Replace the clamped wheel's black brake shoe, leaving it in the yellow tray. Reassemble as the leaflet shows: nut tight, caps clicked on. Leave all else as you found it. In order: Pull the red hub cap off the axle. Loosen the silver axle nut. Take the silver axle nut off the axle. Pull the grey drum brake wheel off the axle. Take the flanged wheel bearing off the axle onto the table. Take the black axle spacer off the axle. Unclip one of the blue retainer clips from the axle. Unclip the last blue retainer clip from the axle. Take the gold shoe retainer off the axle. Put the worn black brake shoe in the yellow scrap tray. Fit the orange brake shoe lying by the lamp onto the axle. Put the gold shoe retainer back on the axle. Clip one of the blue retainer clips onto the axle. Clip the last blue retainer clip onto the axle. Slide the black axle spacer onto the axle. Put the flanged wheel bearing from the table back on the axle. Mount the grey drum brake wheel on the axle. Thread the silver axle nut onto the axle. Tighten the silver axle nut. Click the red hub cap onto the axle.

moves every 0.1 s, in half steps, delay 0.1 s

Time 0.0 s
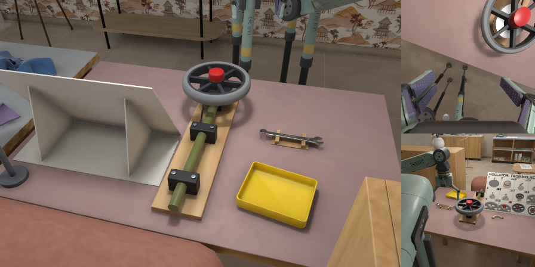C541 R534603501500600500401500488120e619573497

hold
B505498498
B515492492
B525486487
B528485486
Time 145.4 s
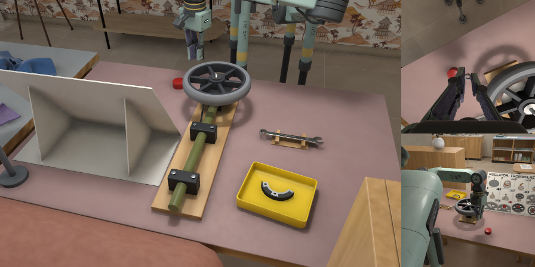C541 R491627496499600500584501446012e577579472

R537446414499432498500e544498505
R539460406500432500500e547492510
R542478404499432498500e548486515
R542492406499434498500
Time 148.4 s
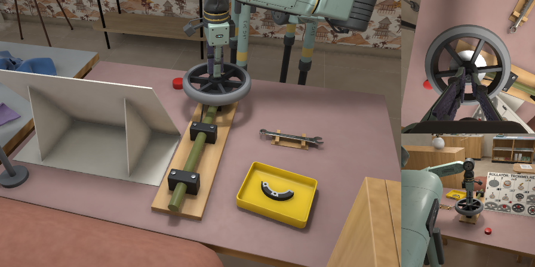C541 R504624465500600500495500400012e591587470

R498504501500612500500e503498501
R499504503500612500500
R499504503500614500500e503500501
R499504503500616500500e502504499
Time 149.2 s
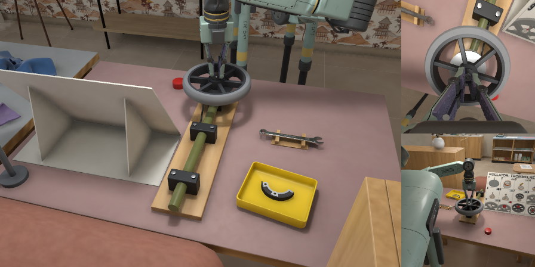C541 R504625465500600499400500502012e591587470

R501504502502612499500e500500500
R501504502502596499500e501498502
R501504502500574500500
R501504502500542500500
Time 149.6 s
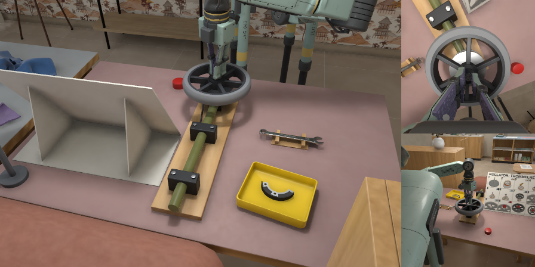C541 R504625465500600500435500576012e591587470

hold
hold
R500504500502500499500
hold
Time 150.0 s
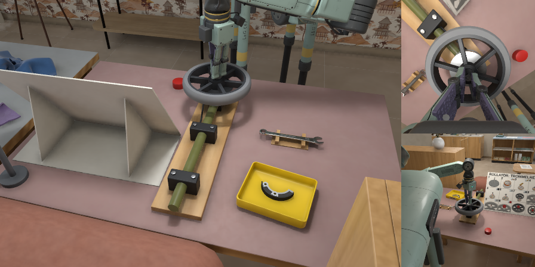C541 R504625465499600499445500583012e591588470

hold
R501504502502500499510
hold
hold
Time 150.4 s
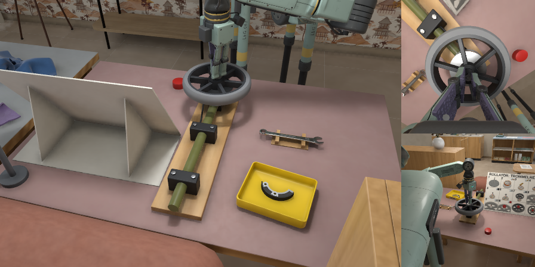C541 R504625465500600500445500583014e591588470

R500500500500500500500
R500498500500492500500
R500498500500454500500
R500500500500412500500
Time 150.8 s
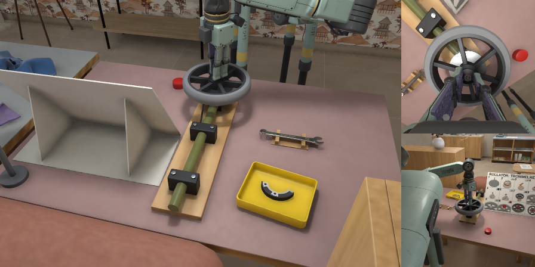C541 R504625465500600500443500582022e591588470

R500500500500392500500
R499500498500388500500
R499500498500388500500e504470514
R500500500500386500500e503482508
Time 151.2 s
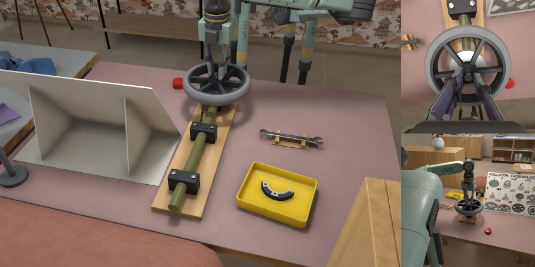C541 R504625465500600500401500514022e592579474

R498500501500386500500e501496502
R498500501500388500500e501498502
R499500498500390500500e501508497
R501500497500388500500e501498502
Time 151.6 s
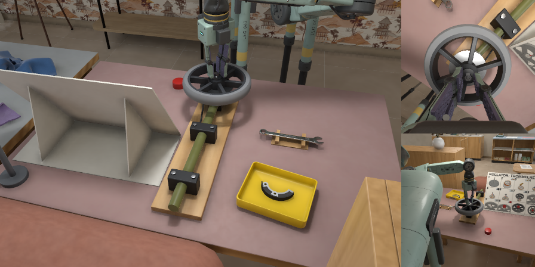C541 R504625465500600500417500444022e592579474

R499500498500386500500e502502499
R500498500500386500500e502500499
R500500500500390500500e501506497
R500500500500386500500e501498502
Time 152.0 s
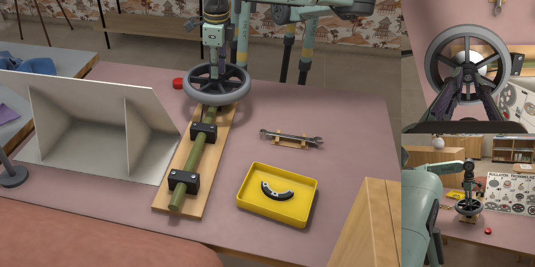C541 R504625465500600500485500401022e592579474

R500500500500388500500e500502500
R502500499500386500500e501496502
R502502499500388500500e500500500
R502500499500388500500e499504498
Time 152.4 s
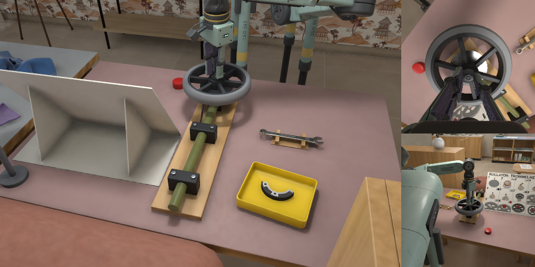C541 R504625465500600500571500429022e593579474

R500500500500388500500e499502498
R500500500500388500500e499502498
R500500500500386500500e499494503
R500500500500386500500e501498502
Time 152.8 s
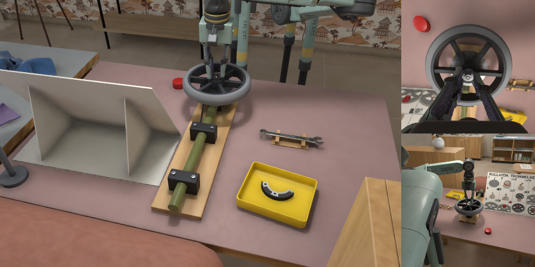C541 R504625465500600500600500504022e593579474

R503500501500388500500e501496502
R501500502500390500500e500500500
R500500500500404500500e499502498
R500500500500426500478
